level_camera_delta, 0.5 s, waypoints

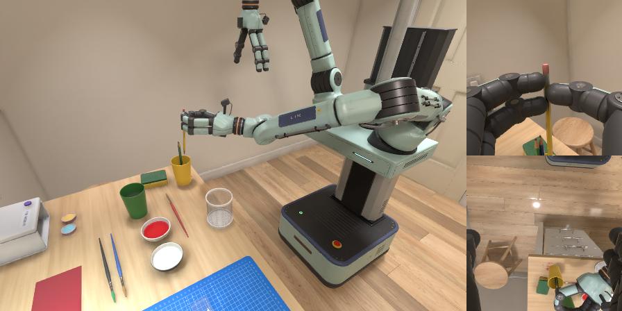R 60 178 999, 0 100 0, 50 0 -86, 152, tips 0 -92 177, 15 90 178, -15 90 178. L -172 319 775, -98 -8 18, 17 5 98, 0, tips 0 14 159, 15 -8 160, -15 -7 160. Camera 582, 0 52 86, 100 0 0

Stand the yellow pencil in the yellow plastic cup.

R500500500 L499573500500499498500t500495496i500504498m500502500
